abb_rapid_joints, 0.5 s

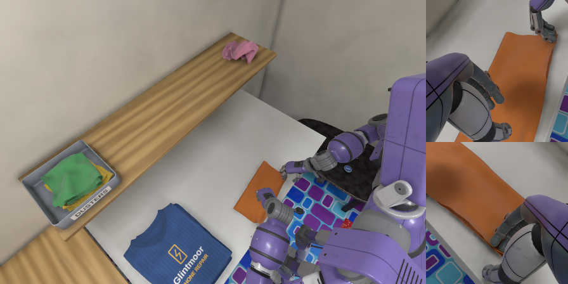R joints 46 64 -69 136 15 -61 62, 316 -149 803, -10 2 -99, 94 32 -9, 28, tips 15 25 124, 21 68 125, 4 69 125, -13 69 122. L joints 51 46 -62 137 28 -72 37, 335 51 857, -6 -1 -100, -77 63 4, 28, tips 15 -25 124, 21 -68 125, 4 -69 125, -13 -69 121. Torso joints 451. Base. Camera 305 451 1826, 36 -42 -83, -76 -65 0
T_ROB_R: MoveAbsJ [46.2,63.9,-69.2,136.1,14.8,-60.9,61.5], vmax, fine, tool0;
T_ROB_R: g_MoveTo 28.3;
T_ROB_R: Set_thumb [15.4,25.1,124.4];
T_ROB_R: Set_index [21.1,68.0,125.0];
T_ROB_R: Set_middle [4.3,68.9,125.0];
T_ROB_R: Set_ring [-12.7,68.9,121.7];
T_ROB_L: MoveAbsJ [51.4,46.3,-61.8,136.5,28.5,-72.4,37.4], vmax, fine, tool0;
T_ROB_L: g_MoveTo 28.4;
T_ROB_L: Set_thumb [15.0,-25.1,124.3];
T_ROB_L: Set_index [21.5,-68.3,125.3];
T_ROB_L: Set_middle [4.0,-68.7,125.4];
T_ROB_L: Set_ring [-12.7,-69.1,121.5];
Set_torso [450.7];
Set_base [0.0,0.0,0.0];

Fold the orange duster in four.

T_ROB_R: MoveAbsJ [44.8,64.8,-69.6,137.5,13.1,-60.7,62.0], vmax, fine, tool0;
T_ROB_R: Set_thumb [15.3,25.2,124.4];
T_ROB_R: Set_middle [3.9,69.0,124.8];
T_ROB_R: Set_ring [-13.0,68.9,121.1];
T_ROB_L: MoveAbsJ [53.3,46.1,-61.7,135.0,32.3,-70.6,33.6], vmax, fine, tool0;
T_ROB_L: g_MoveTo 28.3;
T_ROB_L: Set_thumb [14.9,-24.6,124.3];
T_ROB_L: Set_index [21.7,-68.1,125.7];
T_ROB_L: Set_middle [4.1,-69.1,125.2];
T_ROB_L: Set_ring [-12.8,-69.2,121.5];
Set_base [0.1,-0.1,0.0];
